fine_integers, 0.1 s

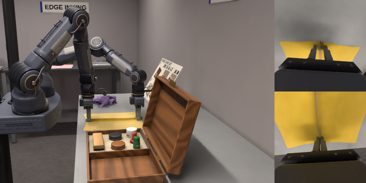R 322 -11 863, 0 0 -100, -2 -100 0, 2. L 584 -16 863, 0 0 -100, -1 -100 0, 24. Base. Camera 319 -1468 1366, 17 96 -24, 98 -17 1
32181,-1076,86322,-31392,332,11,218,58407,-1556,86328,-31388,217,5,2402,0,0,0

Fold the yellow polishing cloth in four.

32213,-1125,86076,-31399,335,20,415,58328,-1428,86050,-31404,217,-12,1428,-4,1,4
